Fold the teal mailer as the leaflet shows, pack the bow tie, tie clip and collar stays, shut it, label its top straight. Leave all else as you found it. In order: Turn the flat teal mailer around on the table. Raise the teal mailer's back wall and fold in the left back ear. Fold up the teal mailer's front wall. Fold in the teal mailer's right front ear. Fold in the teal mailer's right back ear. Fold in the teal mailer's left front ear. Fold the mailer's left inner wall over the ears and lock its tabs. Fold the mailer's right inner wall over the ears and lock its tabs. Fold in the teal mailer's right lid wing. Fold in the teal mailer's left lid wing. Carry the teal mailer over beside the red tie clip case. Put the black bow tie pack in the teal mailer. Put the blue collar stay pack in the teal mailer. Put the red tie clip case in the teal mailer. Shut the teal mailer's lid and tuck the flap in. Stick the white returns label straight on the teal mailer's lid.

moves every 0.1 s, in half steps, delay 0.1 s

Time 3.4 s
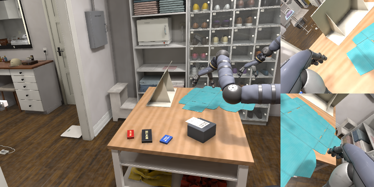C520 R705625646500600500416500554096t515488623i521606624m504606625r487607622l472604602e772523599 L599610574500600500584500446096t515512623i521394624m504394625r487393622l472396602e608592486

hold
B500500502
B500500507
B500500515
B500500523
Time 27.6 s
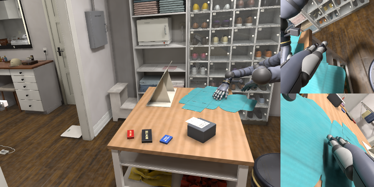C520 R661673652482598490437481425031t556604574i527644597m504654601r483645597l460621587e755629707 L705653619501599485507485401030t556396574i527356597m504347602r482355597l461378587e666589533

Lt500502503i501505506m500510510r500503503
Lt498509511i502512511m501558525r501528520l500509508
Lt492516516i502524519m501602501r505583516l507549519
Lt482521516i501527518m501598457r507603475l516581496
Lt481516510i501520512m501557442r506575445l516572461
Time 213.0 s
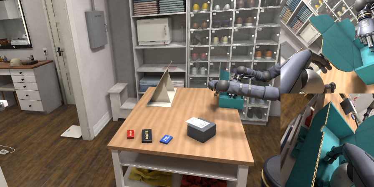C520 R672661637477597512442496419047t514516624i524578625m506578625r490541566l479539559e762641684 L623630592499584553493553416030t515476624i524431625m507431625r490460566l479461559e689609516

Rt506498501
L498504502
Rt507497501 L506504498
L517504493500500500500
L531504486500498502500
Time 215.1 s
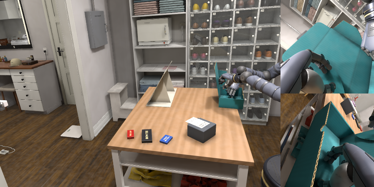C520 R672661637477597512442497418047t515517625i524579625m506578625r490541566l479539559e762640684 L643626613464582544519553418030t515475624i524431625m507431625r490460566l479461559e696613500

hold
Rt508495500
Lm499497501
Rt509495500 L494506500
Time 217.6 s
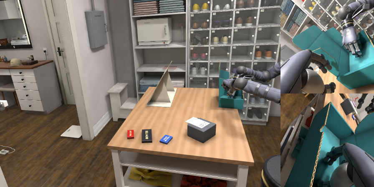C520 R672661636478597511443496418045t514515624i523577625m506574625r490541566l479539559e761640684 L645630586489587548488547413030t515476624i524431625m506430625r490460566l479461559e700611490

R522456502t500505500i501494500 L577516496465512509500e504462474
R536430503t500505500i500497500 L572518507465516511500
R544422503500498500500t500504499m500498499 L557526520465518509500
R543430515500494498500t501514497i499492498m500493498r500500497l500500498 L535534535467520506500
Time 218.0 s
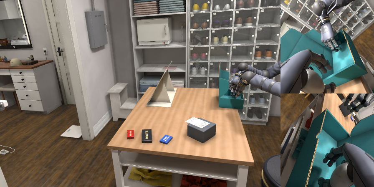C520 R676653636479597511442497418034t515522625i524570626m506570625r490541566l479539559e762638687 L659633585486595528477524406030t515476624i524431625m506430625r490460566l479461559e701605485

R538446527498488494500t500504499i500497499m500499500r500500499l501500500 L519536544474518504500
R531470544497478492500t501508499i500496499m500497500r500500498l500500498 L509528537482514503500
R526490554497470492500t499494502i501504501m500504502r500500501l500500501 L506516523488508501500
R519502544496474494500m500503501 L503506508494504502500
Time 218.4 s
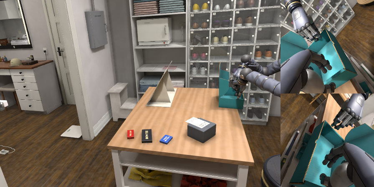C520 R685641642480598509450498413021t515530623i523566624m506567624r490541565l479539559e763633693 L665640592485598510464504407030t515476624i524431625m506430625r490460566l479461559e694604496

R510502527498484496500
R505502512
R502502504500498498500
hold
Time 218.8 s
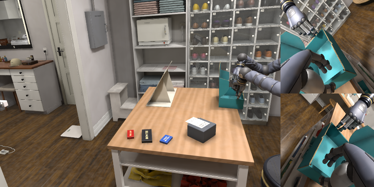C520 R688641649483598505462498407030t515525625i524569625m506569625r490541566l479539559e766631697 L665641593484598508463501407030t515476624i524431625m506430625r490460566l479461559e693604498

R500500500
hold
hold
L502500500
L504498498
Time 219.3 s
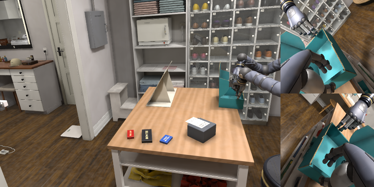C520 R688641649483598505462498407030t515525625i524569625m506570625r490541566l479539559e766631697 L665641593484598508463501407030t515476624i524431625m506430625r490460566l479461559e693604498

L506498496
hold
hold
hold
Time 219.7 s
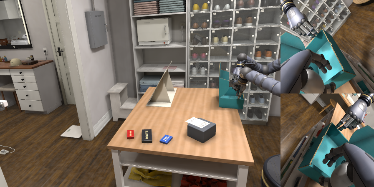C520 R688641649483598505462498407030t515525625i524569625m506570625r490541566l479539559e766631697 L666641593484598508463501407030t515476624i524431625m506430625r490460566l479461559e694604497

R500508500 L500508502
R502518500 L500518502
R502528500 L500526502
R500534500 L498532500
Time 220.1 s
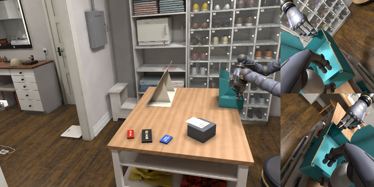C520 R688643649483598504462498407030t515525625i524569625m506570625r490541566l479539559e766632696 L666643593484598508463501407030t515476624i524431625m506430625r490460566l479461559e694605497

R500536502 L500536500
R500534502 L500536500
R500528500 L500528500
R502522498 L500522500
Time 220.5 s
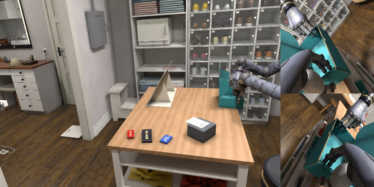C520 R688651649483598504462498407030t515525625i524569625m506570625r490541566l479539559e769634696 L666651593484598508463501407030t515476624i524431625m506430625r490460566l479461559e695608497

R502512500 L500512500
hold
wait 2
Rt500507500i500495500m500495500 Lt500496500i500504500m500505500
hold
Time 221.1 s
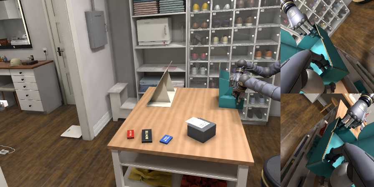C520 R688653649483598504462498407030t515525625i524569625m506570625r490541566l479539559e770635695 L666653593484598508463501407030t515476624i524431625m506430625r490460566l479461559e695610497

Rt500507500i500495500m500495500 Lt500496500m500505500
Rt500506500i500495500m500495500 Lt500496500i500504500m500505499
Rt500505500i500495500m500495500 Li500504500m500505500
Rt500505500i500495500m500495500 Lt500497500m500505500
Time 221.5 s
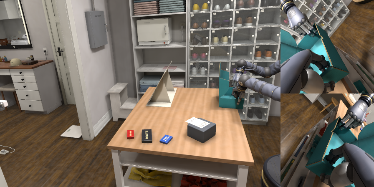C520 R688653649483598505462498407016t515532625i524563625m506564625r490541566l479539559e770635695 L666653593484598508463501407021t515471624i524435625m506436625r490460566l479461559e695609497

Rt500506500i500495500m500495500 Lt500497500i500504500m500504500
Rt500506500i500495500m500495500 Lt500496500i500504500m500505500
Rt500502499i499499499m500499499 Lt500496500i500504500m500505500
Rt502512495i498494498m500495497r500500499l500500499 Lt500496500i500504500m501500500
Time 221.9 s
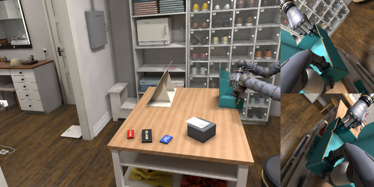C520 R688653649483598505462498407007t515536626i524558626m506559626r490541566l479539559e770635695 L666653593484598508463501407012t515467624i524440625m506442625r490460566l479461559e695609497

Rt503523490i497490495m499490494r500500497l500500497 Lt500496500i500504500m500499499
Rt504529486i497486494m499486493l501500497 Lt500501500i500505500
Rt503527487r500500497 Lt500494498i499502499m499505499
Rm499487494r500500497l501501498 Lt501484494i498507497m499510497r500500497l500500498
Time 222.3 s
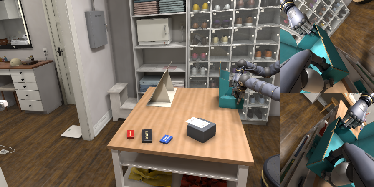C520 R688653649483598505462498407004t515539624i523558625m506558625r490541563l479539557e770635695 L666653593484598508463501407008t515465625i525443626m506442625r490460566l479461559e695609497

Rt504526488l501501498 Lt503473489i497511495m499514494l501500497
Rr500500497l500500498 Lt504472488i497512495r500500497
Rr500500497l500500498 Lm500513493r500500497l501499497
Lr500500497
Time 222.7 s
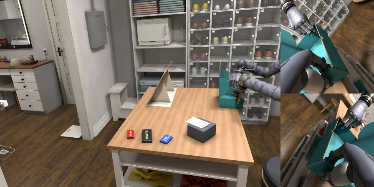C520 R688653649483598504462498407004t515539624i523558625m506558625r490540560l479540554e771635696 L666653593484598508463501407004t515463624i523444625m505444625r490460563l479461557e695609497

Rr500501497l500501498 Li498512495l500500498
Lt503474488r500500497l500500498
hold
Lr500499497l500499498
Rt503526488r499501499l500501499
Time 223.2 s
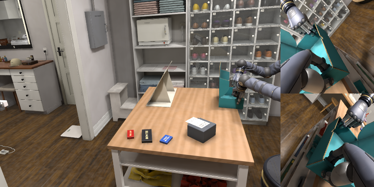C520 R688653649483598504462498407004t515539624i523558625m506558625r490541557l479541552e771635696 L666653593484598508463501407004t515463624i523444625m508444625r490460559l479460553e695609497

hold
R500494498 L502494500r500499498l500499499
R500482498 L502482500
R500466498 L500466500e494480498
R500452498 L500450498m497514493r499498499l500499499e492474497
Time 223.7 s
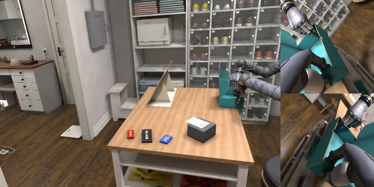C520 R688652649483598504462498407004t514539624i522557625m506558625r490542556l478542551e770635696 L666651593484598508463501407004t516463624i523444625m508445625r490458556l478459552e695609497

R501448488 L503446488e497474490
R504454472 L504454472
R508464452 L508464452
R509474433 L509474434
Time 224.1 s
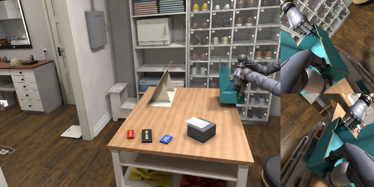C520 R688641646483598504462498407004t514539624i522557625m506558625r490542556l478542551e765631696 L666641590484598508463501407004t514463624i523444625m504444625r490457556l478458551e695604494

R512480423 L512482425
R512482421 L512484423
R512482423e463508461 L512484423
R512482423 L512482423
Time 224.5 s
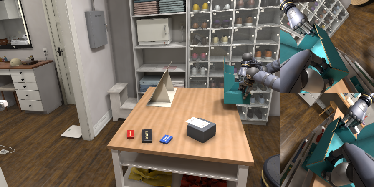C520 R691637631483598505462498407004t514539624i522557625m506558625r490542556l478542551e758632691 L668636575484598508463502407004t514463624i523444625m504444625r489457556l478458551e702601482

R512482421 L512482423
R512482423 L512482423
R512482423 L512484423
R510484423 L512484423
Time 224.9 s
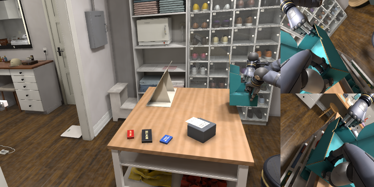C520 R693633614483598505462498407004t514539624i522557625m506558625r490542556l478542551e750632682 L671633558484598508463502407004t514463624i523445625m504445625r489457556l478458551e712596470

R510484425 L512484425
R512482427e461480463 L511484429
R511486439e465468481 L509486440
R507490458e475472492 L505490460
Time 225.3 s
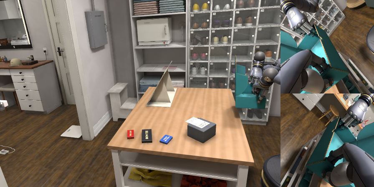C520 R695629597483598505462498407004t514539624i522557625m506558625r490542556l478542551e741630672 L673629541484598508463502407004t514463624i523445625m504445625r489457556l478458551e723591461

R504494480e486484495 L504494480
R500498494e494492496 L500498494
hold
R500500500
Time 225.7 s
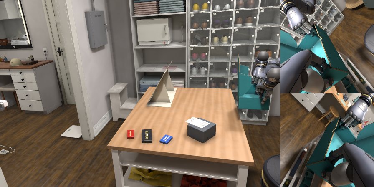C520 R696628591483598505462498407004t514539624i522557625m506558625r490542556l478542551e737626671 L674628535484598508463502407004t514463624i523445625m504445625r489457556l478458551e727588458

hold
R500494500 L502496500
R500482500e498482500 L502482500t503474489i498511495m501514492e500480500
R500468500e500466500 L500466500e500464500
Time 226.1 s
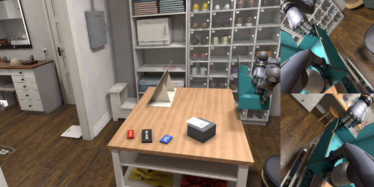C520 R696627591483599504462498407004t514539624i522557625m506558625r490542556l478542551e737626671 L674627535485598508463502407004t514463624i523445625m504445625r489457556l478458551e727588459

R502454500e498456500 L500452502e500456500
R502450500e494454498 L502450502e498460500
R500454500e496458498 L502456500e500462500
R500462500t502526489i499488496m499486493r500501500e500460498 L500462500e500462500
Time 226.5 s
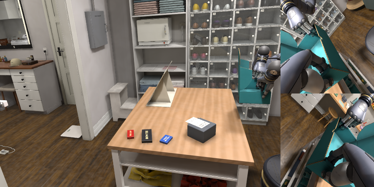C520 R696617591483598505462498407004t514539624i522557625m506558625r490542556l478542551e737617671 L674617535484598508463501407004t514464624i523445625m505445625r489457556l478458551e727580459

R500462500e502460500 L500462500e500460500
R502462500e502460500 L500462500e500458500
R502470500e504464500 L502468500e500458500
R500484500e504480500 L500482500e500472500
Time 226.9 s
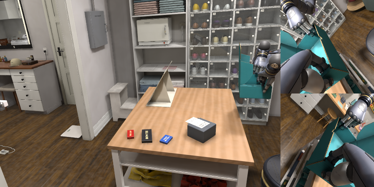C520 R696609591483598504462498407004t514539624i524557625m506557625r490543556l478542551e737608671 L674609535484598508463502407004t514464624i523445625m505445625r489457556l478458551e727571459

hold
L500500502
hold
hold
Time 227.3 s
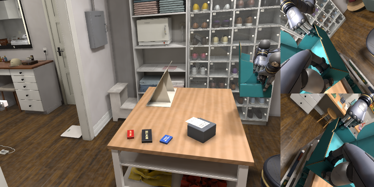C520 R696608591483599505462498407004t514538624i524557625m506557625r490543556l478542551e738606671 L674608535485598508463501407004t514464624i523445625m505445625r489457556l478458551e727568458

hold
B500500497
B500500490
B500500481
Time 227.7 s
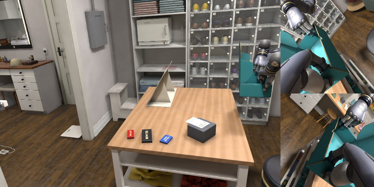C520 R696608592483598505462498408004t514538624i524557625m506557625r490543556l478542551e738606671 L674608536484598508462502407004t514464624i523445625m505445625r489457556l478458551e727568459

B500500472
R502500504 L500498504 B500500464
B500500457
B500500450
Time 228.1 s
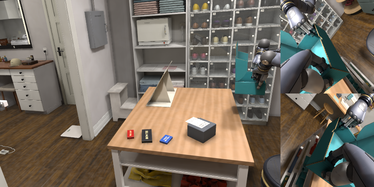C520 R698608601484598506454498411004t514538624i524557625m506557625r490543556l478542551e745606676 L670608548485598509454502411004t514464624i523445625m505445625r489457556l478458551e718568465

B500500444
L500500502t502474489m500515491 B500500438
B500500432
L502498502500502500500 B500500427
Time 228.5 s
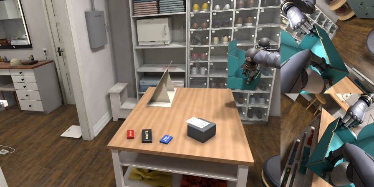C520 R703608619485599509439498421004t514538624i524557625m506557625r490543556l478542551e762606684 L666608571487598512439502421004t514464624i523445625m505445625r489457556l478458551e700568480

R502498502 L502498502 B500500424
B500500422
B500500419
B500500418
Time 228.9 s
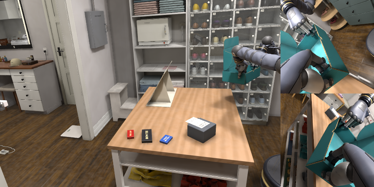C520 R715608640488599512422498437004t514538624i524557625m506557625r490543556l478542551e787606690 L668608603491598515422502438004t514464624i523445624m505445625r489457556l478458551e679568506

B500500417
B500500418
B500500419
B500500422
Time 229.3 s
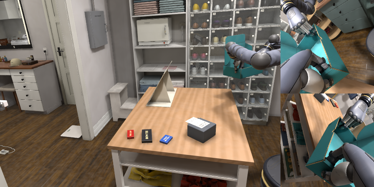C520 R733608660491599515409498459004t514538624i524557625m506557625r490543556l478542551e814606690 L678608635494599516409502459004t514464624i523445624m505445625r489457556l478458551e665568538

B500500425
B500500429
B500500434
B500500440
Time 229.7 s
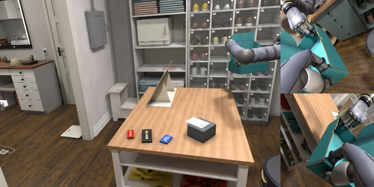C520 R752608673494599516402498480004t514538624i524557625m506557625r490543556l478542551e839606683 L693608660498599517402502480004t514464624i523445624m505445625r489457556l478458551e659568570

B500500446
B500500453
R498500498 B500500460
L498500498 B500500467
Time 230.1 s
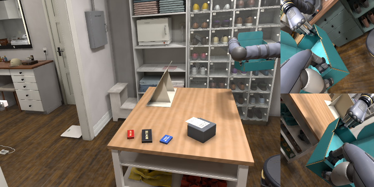C520 R767608679497599517400498495004t514538624i524557625m506557625r490543556l478542551e856606675 L707608676501599517400502496004t514464624i523445624m505445625r489457556l478458551e659568594

B500500475
B500500484
L498498496500498500500 B500500493
B503500498
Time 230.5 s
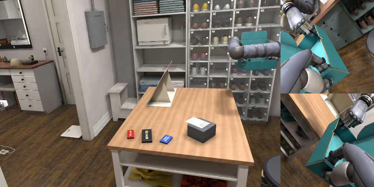C520 R774608681498599517400498502004t514538624i524557625m506557625r490543556l478542551e863606671 L714608682502599517400501503004t514464624i523445624m505445625r489457556l478458551e661568605

R498498498 B509500500
B518500501
R500502506 B526500501
B534500500
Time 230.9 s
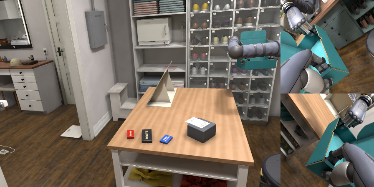C520 R773608685498598518400498502004t514539624i524557625m506557625r490543556l478542551e863606674 L713607686502598517400501502004t514464624i523445624m505445625r489457556l478458551e661568608

B542500500
B549500500
B554500500
B559500500
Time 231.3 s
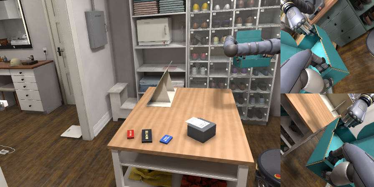C520 R772608705498598517400498502004t514539624i524557625m506557625r490543556l478542551e862606692 L712608705502598517400501502004t514464624i523445624m505445625r489457556l478458551e660568626

Li498510496 B564500500
B567500500
B569500500
B570500500
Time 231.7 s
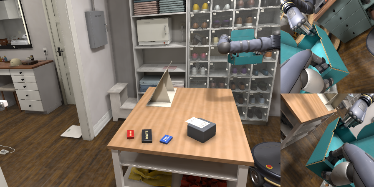C520 R771608733498598517400498502004t514538624i524557625m506557625r490543556l478542551e861606719 L711608734502599517400501502004t514464624i523445625m505445625r489457556l478458551e658568653

B570500500
B569500500
B567500500
B564500500
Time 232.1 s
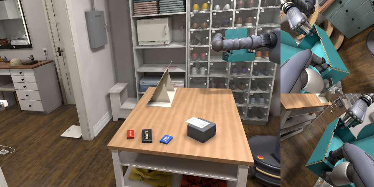C520 R769608764498599517400498502004t514538624i524557625m506557625r490543556l478542551e859606750 L709608764502599517400502502004t514464624i523445625m505445625r489457556l478458551e657568684

B560500500
B555500500
B549500500
B542500500
